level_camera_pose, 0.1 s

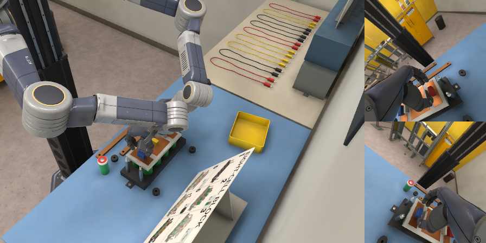R -91 762 585, 0 100 0, -83 0 56, 39, tips 15 20 124, 24 74 125, 6 74 126, -10 40 66, -21 39 60. L -15 762 698, 0 100 0, 83 0 -56, 40, tips 15 -20 124, 23 -75 126, 6 -74 125, -10 -40 66, -21 -39 59. Base. Camera 889, 4 73 68, 100 -5 0
R477691396500600500417500556039t500500500i500500500m500500500r500500500l500500500 L496690425500600500583500444040t500500500i500500500m500500500r500500500l500500500 B500500500

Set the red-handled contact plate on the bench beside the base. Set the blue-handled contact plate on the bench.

R477694396i500500501 L497694425501600500583500444040t501500500r500500499
